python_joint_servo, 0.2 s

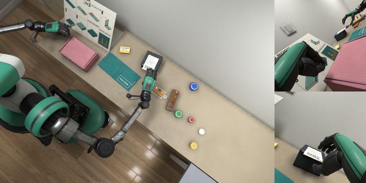R joints 4 68 -9 85 -3 26 78, 577 -424 102, 65 40 -65, 66 12 74, 47, tips 15 15 125, 21 77 126, 4 78 125, -13 78 122, -27 79 109. L joints 27 78 -37 117 146 -21 -79, 482 167 131, 35 -51 -78, -44 65 -62, 0, tips 15 -41 124, 21 -51 126, 4 -49 125, -13 -51 121, -28 -90 109. Torso joints 233. Base. Camera 243 -583 1162, 18 13 -97, 58 -81 0
right.servo_j([0.077, 1.190, -0.153, 1.478, -0.046, 0.457, 1.369])
right.gripper.move(0.047)
right.move_thumb(0.015, 0.015, 0.125)
right.move_index(0.021, 0.077, 0.126)
right.move_middle(0.004, 0.078, 0.125)
right.move_ring(-0.013, 0.078, 0.122)
right.move_little(-0.027, 0.079, 0.109)
left.servo_j([0.476, 1.353, -0.646, 2.044, 2.542, -0.370, -1.378])
left.gripper.move(0.000)
left.move_thumb(0.015, -0.041, 0.124)
left.move_index(0.021, -0.051, 0.126)
left.move_middle(0.004, -0.049, 0.125)
left.move_ring(-0.013, -0.051, 0.121)
left.move_little(-0.028, -0.090, 0.109)
torso.move(0.233)
base.move(0.000, 0.000, 0.000)

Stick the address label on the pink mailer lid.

right.servo_j([0.068, 0.988, -0.062, 1.407, -0.054, 0.578, 1.184])
right.gripper.move(0.040)
right.move_thumb(0.015, 0.019, 0.125)
right.move_index(0.021, 0.072, 0.126)
right.move_middle(0.004, 0.073, 0.125)
right.move_ring(-0.013, 0.073, 0.122)
right.move_little(-0.027, 0.074, 0.109)
left.move_thumb(0.016, -0.044, 0.123)
left.move_index(0.021, -0.048, 0.124)
left.move_middle(0.004, -0.049, 0.124)
left.move_little(-0.028, -0.091, 0.109)
